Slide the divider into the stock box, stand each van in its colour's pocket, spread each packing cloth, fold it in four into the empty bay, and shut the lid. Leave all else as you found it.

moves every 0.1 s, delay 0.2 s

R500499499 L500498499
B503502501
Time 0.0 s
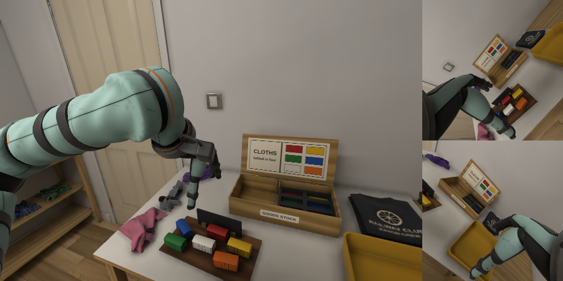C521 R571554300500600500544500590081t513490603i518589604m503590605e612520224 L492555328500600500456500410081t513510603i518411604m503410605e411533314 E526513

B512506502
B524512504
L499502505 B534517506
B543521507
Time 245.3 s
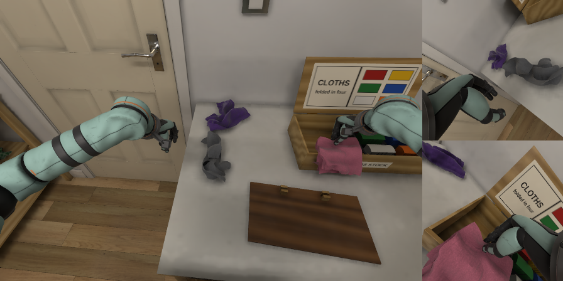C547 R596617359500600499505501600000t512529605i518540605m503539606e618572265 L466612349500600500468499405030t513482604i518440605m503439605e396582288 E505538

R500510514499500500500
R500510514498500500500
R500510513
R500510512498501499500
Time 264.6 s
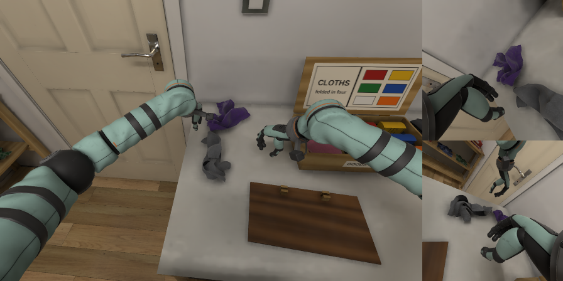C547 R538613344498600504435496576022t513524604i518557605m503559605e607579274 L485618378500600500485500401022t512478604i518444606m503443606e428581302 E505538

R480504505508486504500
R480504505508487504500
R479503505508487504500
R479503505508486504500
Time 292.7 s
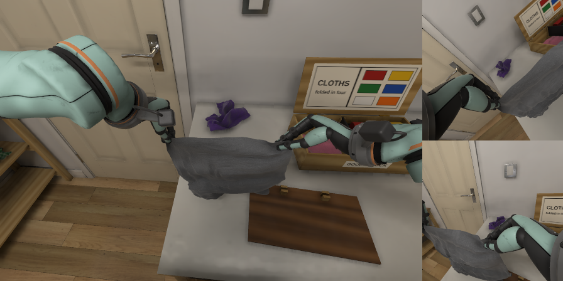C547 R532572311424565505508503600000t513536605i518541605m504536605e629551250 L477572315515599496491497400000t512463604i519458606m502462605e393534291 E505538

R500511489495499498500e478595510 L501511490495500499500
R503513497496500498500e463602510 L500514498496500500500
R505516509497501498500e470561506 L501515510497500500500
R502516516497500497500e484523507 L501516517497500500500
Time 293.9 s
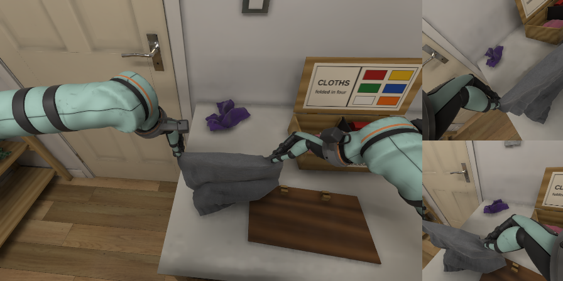C547 R535593321430571492508519598000t514536605i518541605m504536605e613593257 L478593326515597479492480402000t512462604i519458606m502462605e396548295 E505538

R502517517496500498500e488506510 L501517518497499500500
R502517518496500497500 L501517518497499500500
R501517518497500498500 L501518518497500500500
R501516518497500498500 L501517518497500501500
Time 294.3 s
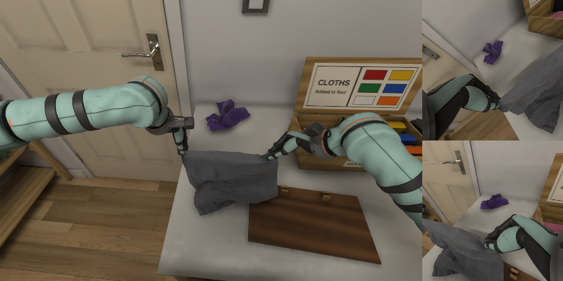C547 R536603331433572486508526596000t514536605i518541605m504536605e608595261 L479603335515595472492473404000t512462604i519458606m502462605e400556298 E505538

R502516518497499498500 L501517518498500501500
R502516518497499498500 L501517519498500500500
R501516518497500497500 L501516519498500500500
R502515519497500497500 L501515519498500500500
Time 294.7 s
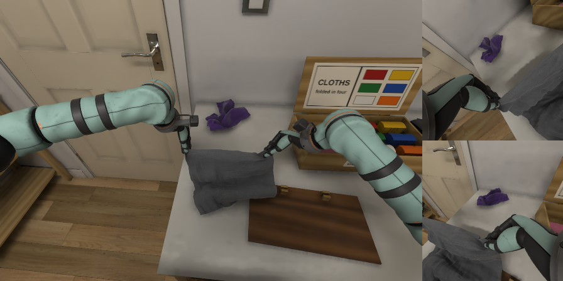C547 R536610338434573482507530595000t514536605i518541605m504536605e604596265 L480610343514594468492469405000t512462604i519458606m502462605e404560299 E505538

R502515519498500498500 L501516519498500500500
R501515519498500498500 L501516520498500500500
R502515520498499498500e480501514 L501515520498500500500
R502514520498499498500e477502514 L501514520499500501500
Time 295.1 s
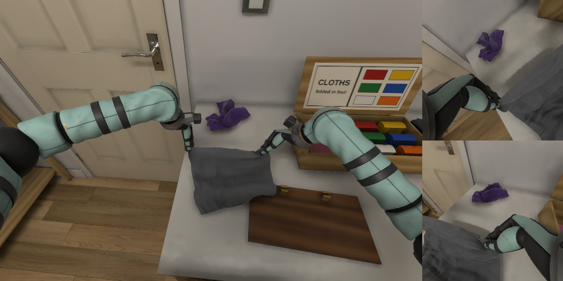C547 R537618347437574478508535594000t514536605i518541605m504536605e599596270 L480618351515592464492465407000t512462604i519458606m502462605e410565301 E505538

R502514520499500497500 L501514520499500501500
R502513521499500497500 L501514521
R502513521499500497500 L502513521500500500500
R502513519499499497500 L502512520499500500500
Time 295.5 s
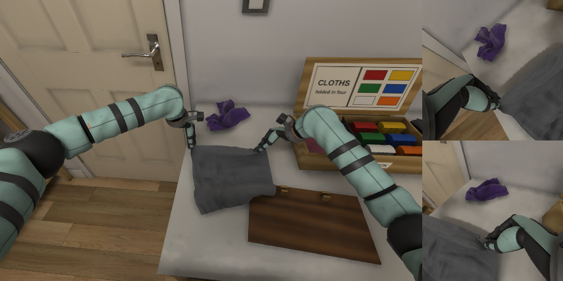C547 R538626358440575474507538592000t514536605i518541605m504536605e588595278 L481626362514591461492461408000t512462604i519458606m502462605e421570304 E505538

R502512518499499498500 L501512519
R501510516499500498500 L500510516500499500500
R501507513 L500508512
R501504509500500498500 L500505508500500500500
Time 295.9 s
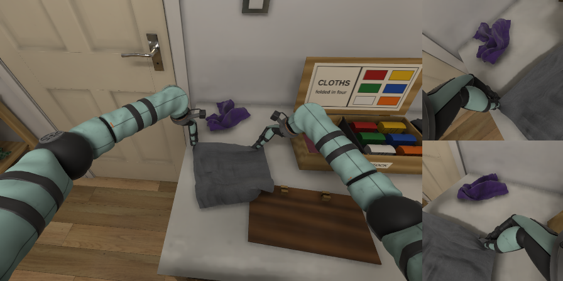C547 R538632365442576471507540591000t514536605i518542605m504536605e582592283 L482632370514590459492459409000t512462604i519458606m502462605e430572305 E505538

R501502504 L500502504
R501500501 L500500501
hold
R500498499
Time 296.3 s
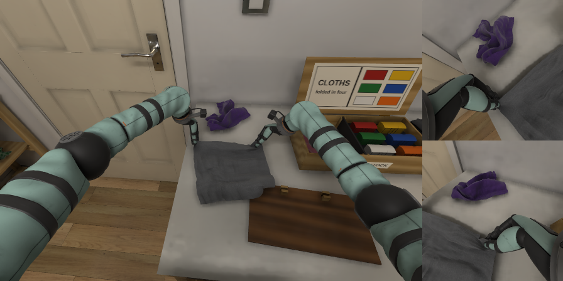C547 R539635369444577471508540591000t514536605i518542605m504536605e577588287 L482635373514590458492459409000t512462604i519458606m502462605e438573306 E505538

L499498498
hold
R500495498 L499496498
R501490497501500501500 L499490498502500500500
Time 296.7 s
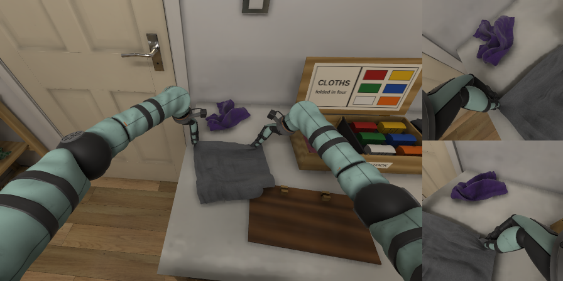C547 R539635369444577471508540591000t514536605i518542605m504536605e576588287 L482635374514590458493459409000t512462604i519458606m502462605e438573306 E505538

R501484497503500501500 L499483497504500499500
R500477497505501501500 L499476496505500498500
R500471496506501502500 L498471496506500498500
R501468495507500503500 L498468496506499497500
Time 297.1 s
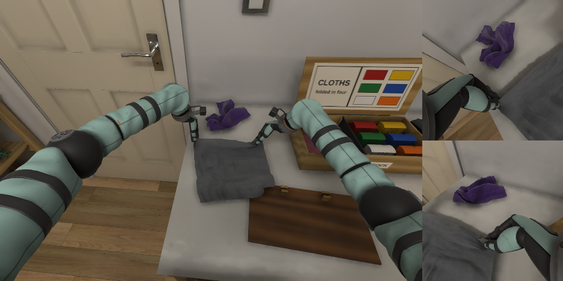C547 R539630369443578474508537592000t514536605i518541605m504536605e578589286 L482630373515591462492463407000t512462604i519458606m502462605e434572306 E505538

R501467496507501503500 L499467497506499497500
R501468497507501503500 L499467497507500497500
R501467497507500503500 L499467497507500497500
R501467497507501503500 L499467497506500497500
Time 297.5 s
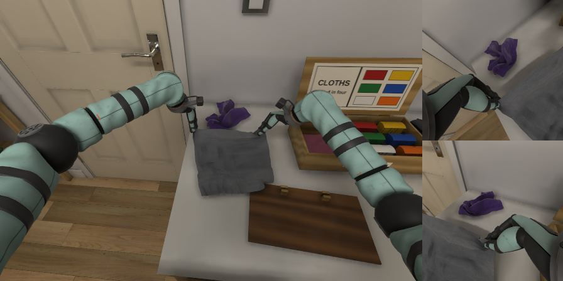C547 R539615368439578484508526596000t514536605i518541605m504536605e586590283 L482615373519594473492474404000t512462604i519458606m502462605e422566305 E505538

R501467498507501503500 L499467498506500498500
R501468499507500503500 L500466499507500498500
R501468500508500504500 L500466501507500498500
R501468501508501505500 L499467502507500498500
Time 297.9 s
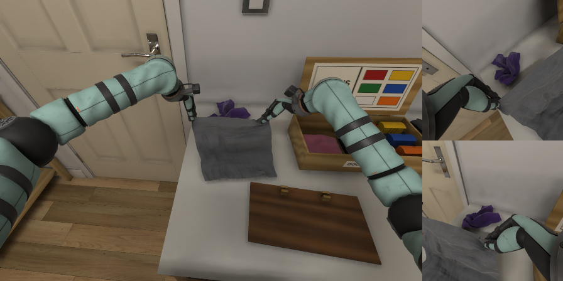C547 R539603368436577492508517598000t514536605i518541605m504536605e590589282 L482604373522596481491483402000t512462604i519458606m502462605e418562305 E505538

R501468502507500505500 L499468502507500498500
R501468503508500504500 L500468503507500499500
R501469504508500504500 L500469504507500499500
R501472504507500505500 L501471503507500499500
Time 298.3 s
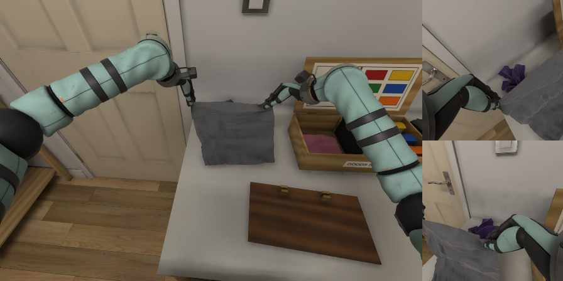C547 R539590370431572501508507599000t514536605i518541605m504536605e592587282 L482590374525597492491494401000t512462604i519458605m502462605e414557304 E505538

R501474504506500505500 L500473503506500499500
R501477503506500504500t503527486 L500476503505500500500
R501481502505500503500 L500481502504500500500
R500485501504500502500 L500485502504500499500
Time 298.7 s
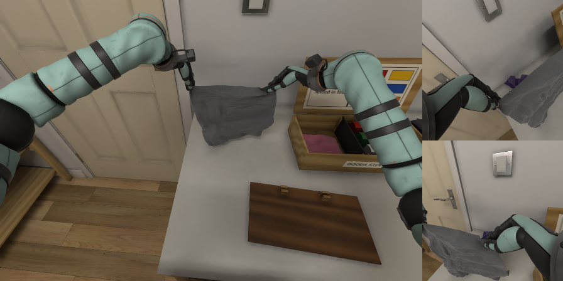C547 R539578372426567508508497600000t514536605i518541605m504536605e592584283 L483578377526597501491503400000t512462604i519458605m502462605e414552304 E505538

R500488501 L500488501
R500492500502500501500 L499492500502500500500
R500495499 L499495499
hold
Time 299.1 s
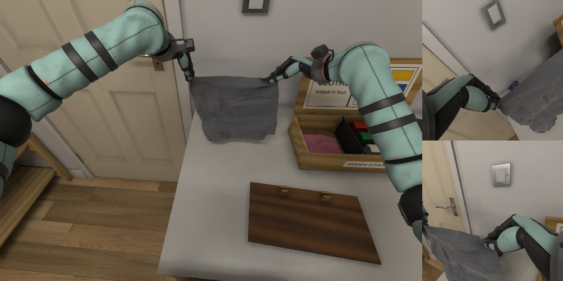C547 R539572373425565511508492599000t513536605i518541605m504536605e592582284 L483572378526596506491509401000t512461604i519458605m502462605e414550304 E505538

hold
hold
hold
hold
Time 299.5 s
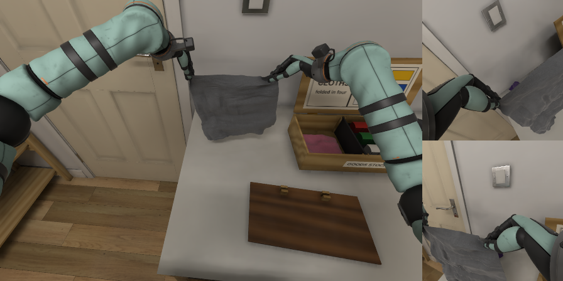C547 R539572373424564512508492599000t513536605i518541605m504536605e592582284 L483572378526596506491509401000t512461604i519458605m502462605e414550304 E505538

hold
L500498499
hold
hold
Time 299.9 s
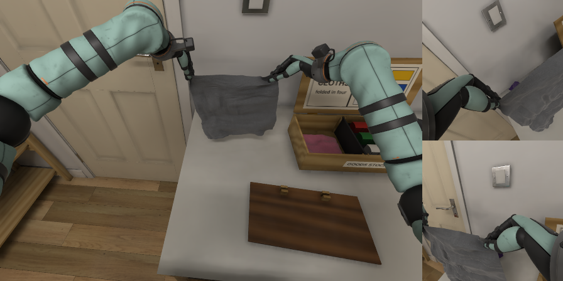C547 R539572373424564512508492599000t513536605i518541605m504536605e592582284 L483572378526596506491509401000t512461604i519458605m502462605e414550304 E505538

hold
hold
hold
hold
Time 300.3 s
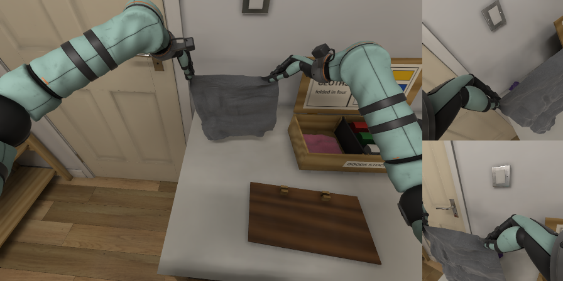C547 R539572373424564512508492599000t513536605i518541605m504536605e592582284 L483572378526596506491509401000t512461604i519458605m502462605e414550304 E505538

hold
hold
hold
hold
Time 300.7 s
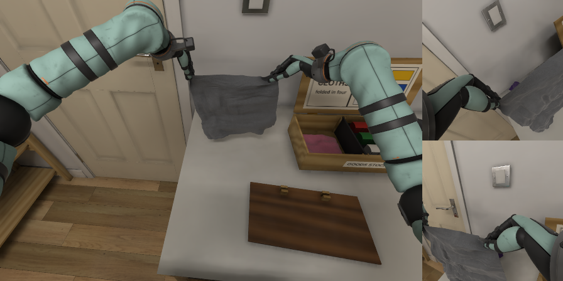C547 R539572373424564512508492599000t513536605i518541605m504536605e592582284 L483572378526596506491509401000t512461604i519458605m502462605e414550304 E505538

hold
hold
hold
hold
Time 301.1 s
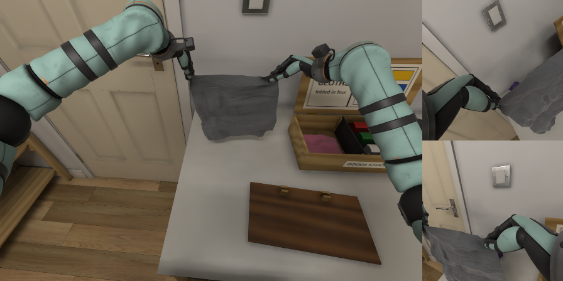C547 R539572373424564512508492599000t513536605i518541605m504536605e592582284 L483572378526596506491509401000t512461604i519458605m502462605e414550304 E505538

hold
hold
hold
hold
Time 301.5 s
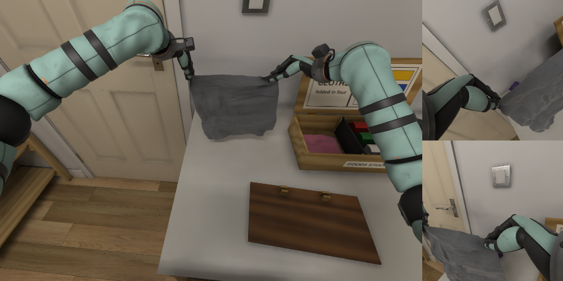C547 R539572373424564512508492599000t513536605i518541605m504536605e592582284 L483572378526596506491509401000t512461604i519458605m502462605e414550304 E505538

hold
R499502498 L499502497
R498507497 L498507496
R497512495500501499500 L496513495
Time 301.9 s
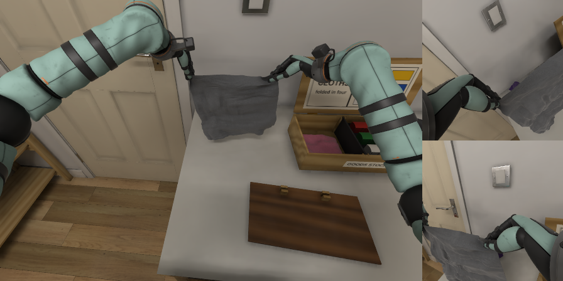C547 R539573373424564512508492599000t513536605i518541605m504536605e592583283 L483572378526596506491509401000t512461604i519458605m502462605e414550304 E505538

R496516493500501498500 L496517494
R496517489501500497500 L496518489
R496517484501500497500 L496516485
R497515481501500497500e502516488 L497514481
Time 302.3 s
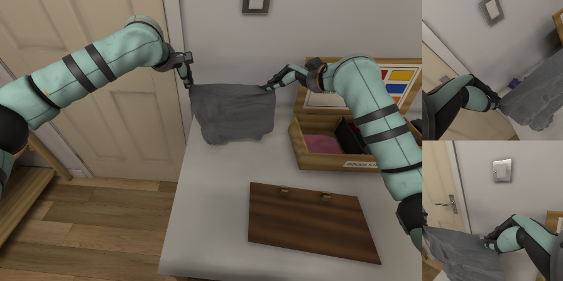C547 R538580371426566513509491599000t513536605i518541605m504536605e593588280 L481580375526596506491509401000t512461604i519458605m502462605e410554303 E505538

R498512479501500497500 L497513479501500500500
R498512479500500498500 L498513479
R498513480500500498500 L498513480501500499500
R498514481501500497500 L498514481
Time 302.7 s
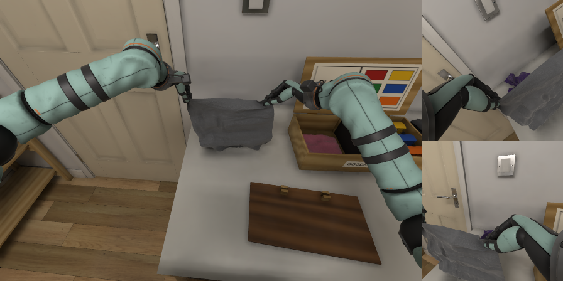C547 R537587362429569514509489599000t513536605i518541605m504536605e595594274 L480587367526596508491510401000t512461604i519458605m502462605e404558300 E505538

R498515481501500497500 L498514481501500500500
R498515481501500497500 L498515481e491506494
R499515481501500497500 L498516481501500500500
R499515482501500498500 L498515482501500500500
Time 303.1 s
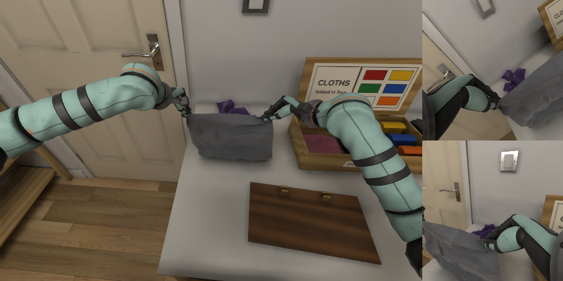C547 R536593355432572515509488599000t513536605i518541605m504536605e597599269 L480593360527596509492512401000t512461604i519458605m502462605e401561297 E505538

R498515482501500498500 L498515482501500500500
R498515482501500497500 L498516482501500500500
R498515482501500497500 L498515482502501500500
R498515482501500498500 L498515481
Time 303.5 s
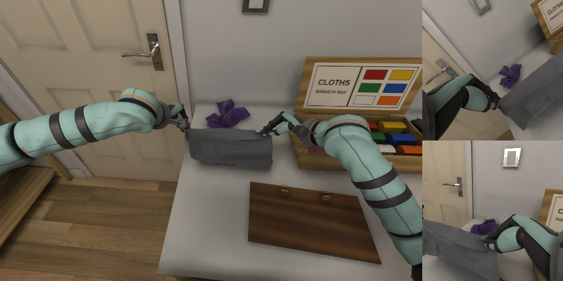C547 R535600347435574517509486599000t513536605i518541605m504536605e598604262 L479600352527596511492514401000t512461604i519458605m502462605e397564294 E505538

R498515482501500498500 L499516481501500500500
R498515481501500497500 L499515481501500500500
R498515481501500497500 L498515481501500500500
R498515481502501497500 L498515481501500500500
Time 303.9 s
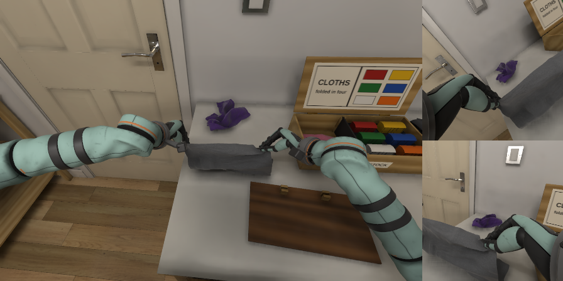C547 R535608340438576518509484598000t513536605i518541605m504536605e599609254 L478608345527595513491516402000t512461604i519458606m502461605e394569291 E505538

R498514481502501497500 L498515481502500500500
R498514481501500497500 L498514481
R498514481501500497500e495509480 L499514481501500500500
R499514481501500497500 L499514481501500500500
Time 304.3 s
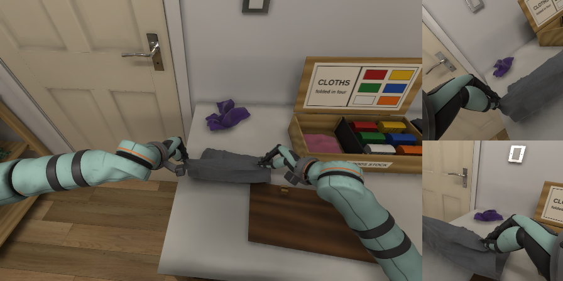C547 R534616331442579521509481598000t513536605i518541605m504536605e598615243 L477616336527595516492519402000t512461604i519458606m502461605e391577286 E505538

R498514481501500497500 L498514480501500500500
R498514481501501497500 L498514480502500500500e496511490
R498513480501501497500 L498514481e496510490
R498514480501500497500 L498514480501500500500e496512489
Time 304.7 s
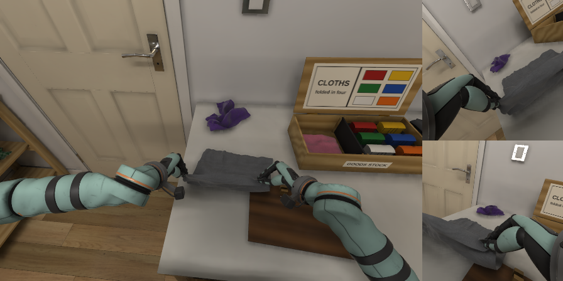C547 R533623324445580522509479597000t513536605i518541605m504536605e596618236 L477622328527595517492520402000t512461604i519458606m502461605e390581282 E505538

R498514481501500497500 L498514480501500500500e497513488
R499513482501500497500 L498513482502500500500e497512488
R499511483501500497500 L498511484e498510489
R499509486501501498500 L499509486e498508491
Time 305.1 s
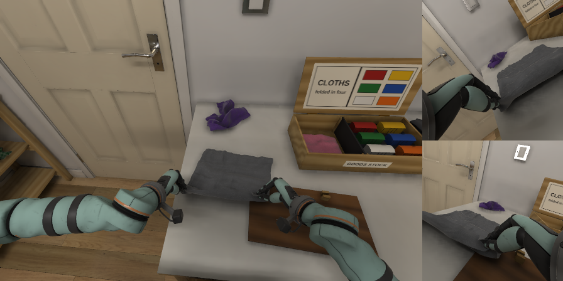C547 R532630315449583524509477597000t513536605i518541605m504536605e594621223 L476630319527594520492523403000t512461604i519458606m502461605e388588276 E505538

R499506489 L499507489e499506493
R499504493501500499500 L499504493501500500500e499504496
R500502496 L500502495
R501500497500500499500
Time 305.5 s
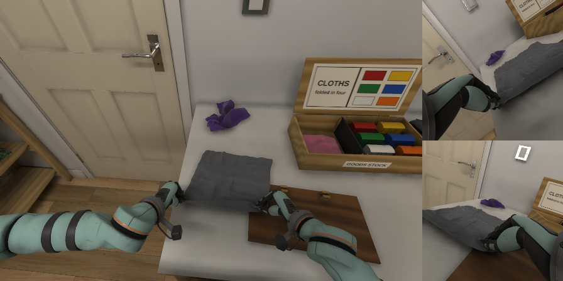C547 R532634311451583526509476597000t513536605i518541605m504536605e593622218 L476634315528594520492523403000t512461604i519458606m502461605e388591273 E505538

hold
L499499499
hold
R500499500
R500499499500499496500 L500499499500502501500
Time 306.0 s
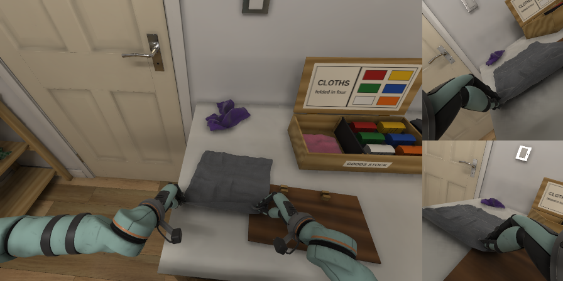C547 R532634310452584526509476597000t513536605i518541605m504536605e592622217 L476634314528594521492524403000t512461604i519458606m502461605e388591272 E505538

R500499498499498492500 L500500499500503503500
R499499498499497490500 L501501498499504504500
R499500498499497489500 L501501498499504505500
R499500499498497489500 L500501498500504505500
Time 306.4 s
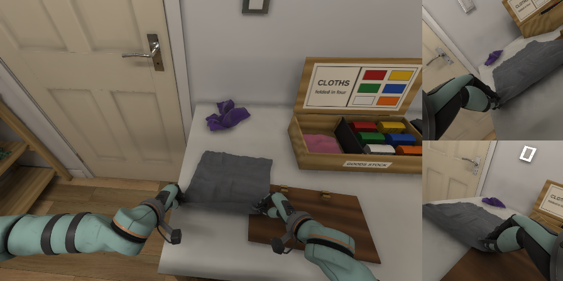C547 R532635309458588524505476597000t513536605i518541605m504536605e592622218 L476635314525595520488523403000t512461604i519458606m502461605e388591273 E505538

R499500498498497488500 L500501498500504505500
R499499498499497488500 L500501498500505505500
R500499498499497489500 L501501498499505504500
R500499498499497491500 L500501499499503503500
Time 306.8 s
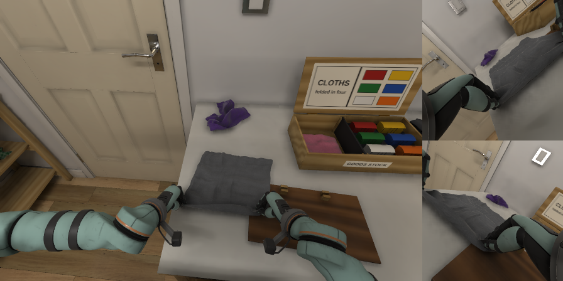C547 R531635309475595520496478597000t513536605i518541605m504536605e591623224 L476636313519597517479521405000t512460603i519458606m502461605e389589275 E505538

R500499498499498493500 L500500499500502503500
hold
hold
R501499498m500493495 L499499498t505478488
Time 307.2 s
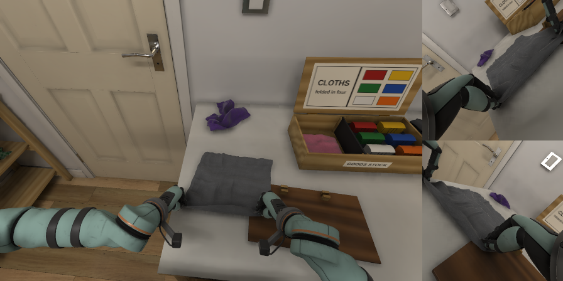C547 R531636308484597519491480598000t514536605i518541605m504536605e589623227 L476637313516597516475520405000t511459603i519458606m502461606e389589276 E505538

R500499497t502518491i498487493m500499497 L499499497t504486493i497514494m502505496
R500499496t500502498i499501499m499510500 L499498497t502503499i499499499m501494499
R500499495t499490500i500510500m499513500 L499498496t501514501i500489501m501487500
R500500494t499487501i500511500m499516501 L499499495t501518502i498490499m501486500
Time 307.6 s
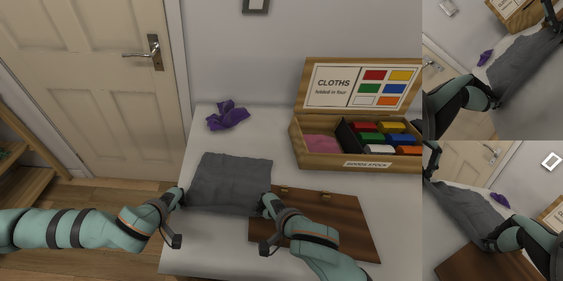C547 R531636308484597519491480598000t513537604i518543606m504537604e589623226 L476637312516597516475519405000t512459603i520458606m502460606e389589276 E505538

R500500492t498486501i500509499m500515501 L499500494t502520503i499486499m501488500
R499500491t499493500i500505500m500507501 L499499493t501509501i499492498m501495500
R498500491t500498500i500501500m500502501 L499499492t500502500i500496499m500499500
R498499490i500499500 L499500492t500498500i500501500m500502500e499499499
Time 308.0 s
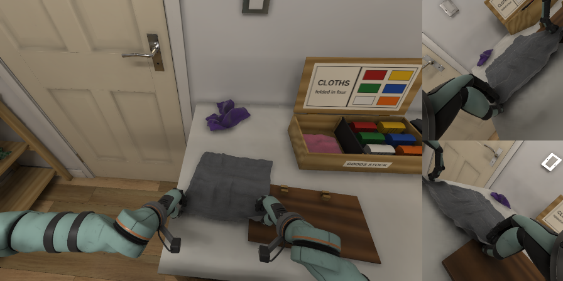C547 R531636305484597519491480598016t513525605i518554605m503554605e589623224 L475637310516597516475519405017t513476605i518447605m504445605e389589275 E505538

R499499490t500501500m500498500 L499500492
R499500490 L499499492m500501500
R499499491 L499498492
R499496492 L500496493
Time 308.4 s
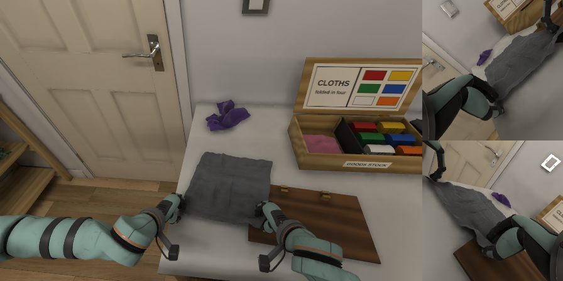C547 R531636301484597519491480598017t513525604i518554605m503554605e589623221 L475638307516597516475519405017t513476605i518446605m504446605e388590274 E505538

R499494492 L500494494
R499490494e500500502 L500490496
R500486497 L500485497
R500483500 L500483500
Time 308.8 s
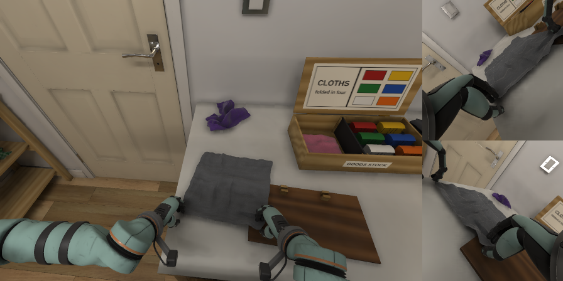C547 R530635298484597519491480598016t513525604i518554605m503553605e589623218 L475636305516597516475519405016t513475605i518446605m504446605e387590273 E505538

R500483502 L500484502
R500489502 L500489501
hold
hold
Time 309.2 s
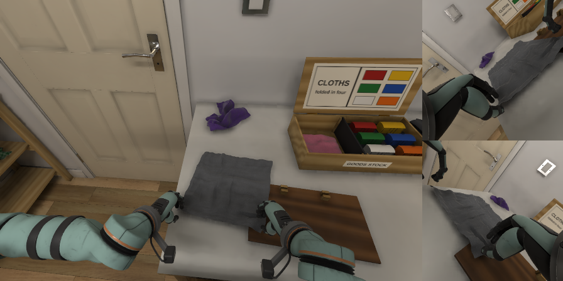C547 R530628299484597518491480598016t513525604i518554605m503553605e587624221 L475630305516597516475520405016t513475605i518446605m504446605e387588274 E505538

L501499499
Re504498503
Re522489517
Re539478532
Re542470539
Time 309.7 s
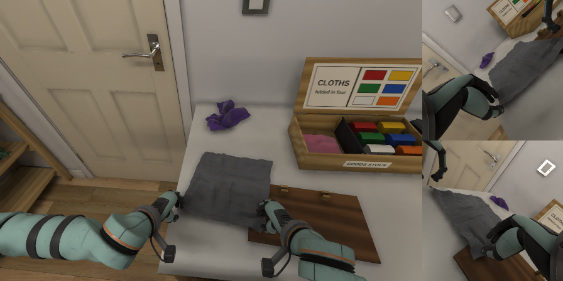C547 R530628299484597518491480598016t513525604i518554605m503553605e588624222 L475630305516597516475520405016t513475605i518446605m504446605e387588274 E505538

Re537466541
Re531463541
Re525460541
Re519459540
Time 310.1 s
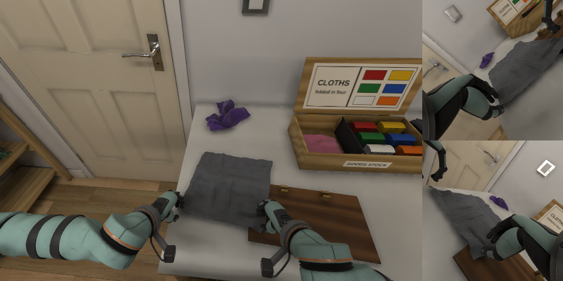C547 R530628299484597519491479597016t513525604i518554605m503553605e607608242 L475629305516598516475519405016t513475605i518446605m504446605e387588274 E505538

Re513459539
R500499499499500500500e507469529
Re503485513
R500498499
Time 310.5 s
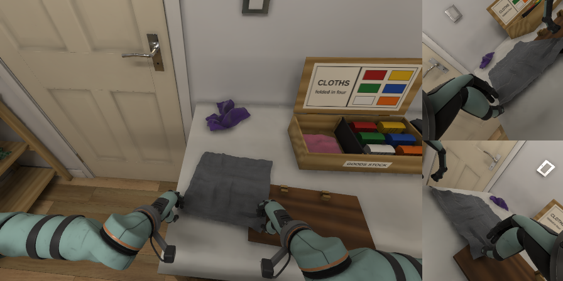C547 R530628299484597519491479597016t513525604i518554605m503553605e613595255 L475630305516597516475519405016t513475605i518446605m504446605e387588274 E505538

hold
hold
R501498503499501499500t500497500i500503500m500503500 L502498504499500501500t500503500i500497500m500497500
R503497508498503498500t500493500i500507500m500507500 L504498510499500502500t500507500i500493500m500493500
